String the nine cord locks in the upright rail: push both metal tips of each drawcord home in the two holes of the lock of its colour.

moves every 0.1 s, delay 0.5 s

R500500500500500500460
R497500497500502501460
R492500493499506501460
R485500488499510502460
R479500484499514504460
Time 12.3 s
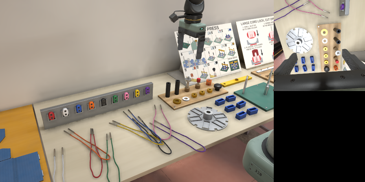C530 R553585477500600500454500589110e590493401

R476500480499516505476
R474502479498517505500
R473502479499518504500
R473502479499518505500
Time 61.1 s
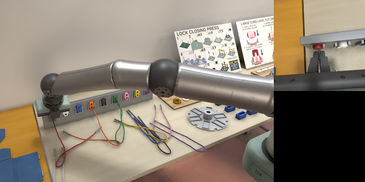C530 R416636433471586541588508546004e517565381

hold
hold
hold
hold
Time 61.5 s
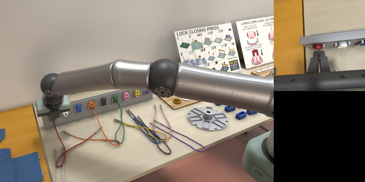C530 R416636433471586541588508546004e517565381

hold
hold
hold
R500499499500500500510
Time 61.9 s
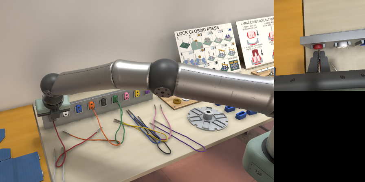C530 R416636433471586541588508546004e517565381

R500499499500500500509
hold
hold
hold
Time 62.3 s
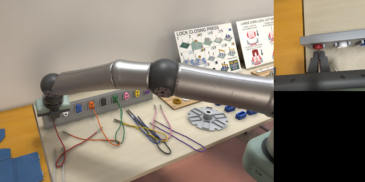C530 R416636433471586541588508546004e517565381

R501494500500501500500
R503486499500503500500
R510479497500510499500
R519476496501518498500
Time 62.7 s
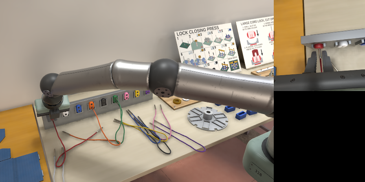C530 R416636432471586541588508546013e517565381

R529479495501523498500
R537486495501525498500
R541494495501526497500
R543500494500526497500
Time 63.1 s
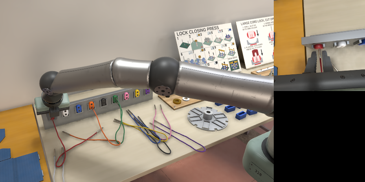C530 R417632432472586542590508542013e518562379

R543505494500526497500
R542508494500525497500
R536511494499522497500
R528510495499517498500
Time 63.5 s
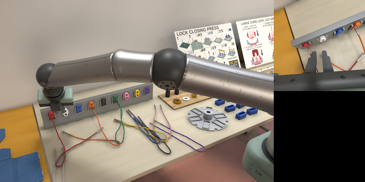C530 R433624430494586550600505504013e519553369

R518508498500510499500
R511505498500503499500
R505503499
R502501500
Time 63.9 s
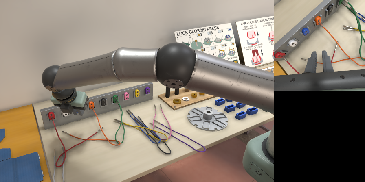C530 R450627427515587548595501468013e521549363

hold
hold
R496501506500504500505
R491503513500508500500
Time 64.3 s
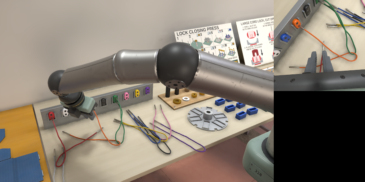C530 R456629426520587546592500460013e521548361

R488510518500511500500
R489519517500512500500
R493530511500510500500
R498534504500506500500
